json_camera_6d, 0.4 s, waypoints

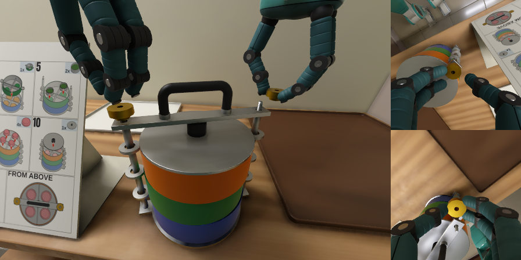R 123 -64 238, 1 86 50, 71 35 -62, 18, tips 0 -19 145, 12 17 147, -12 16 146. L -93 -52 171, 5 86 52, -82 -26 51, 25, tips 0 22 146, 12 -21 147, -12 -21 146. Base. Head -1 30. Camera 261, 0 -87 -50
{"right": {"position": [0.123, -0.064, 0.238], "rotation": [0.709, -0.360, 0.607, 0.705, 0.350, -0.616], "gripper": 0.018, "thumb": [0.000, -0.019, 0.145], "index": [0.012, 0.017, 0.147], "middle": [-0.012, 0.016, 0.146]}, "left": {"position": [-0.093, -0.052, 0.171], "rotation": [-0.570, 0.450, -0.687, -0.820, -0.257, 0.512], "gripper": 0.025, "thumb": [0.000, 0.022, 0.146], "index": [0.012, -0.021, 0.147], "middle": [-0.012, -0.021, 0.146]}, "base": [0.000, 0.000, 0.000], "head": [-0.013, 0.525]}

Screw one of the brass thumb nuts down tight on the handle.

{"right": {"position": [0.090, -0.084, 0.192], "rotation": [0.508, -0.433, 0.745, 0.861, 0.244, -0.446], "gripper": 0.003, "thumb": [0.000, -0.008, 0.141], "index": [0.012, 0.009, 0.144], "middle": [-0.012, 0.009, 0.144]}, "left": {"position": [-0.092, -0.048, 0.173], "rotation": [-0.543, 0.459, -0.704, -0.838, -0.244, 0.487], "gripper": 0.026, "thumb": [0.000, 0.021, 0.146], "index": [0.012, -0.021, 0.147], "middle": [-0.012, -0.021, 0.146]}, "base": [0.000, 0.000, 0.000], "head": [-0.013, 0.525]}
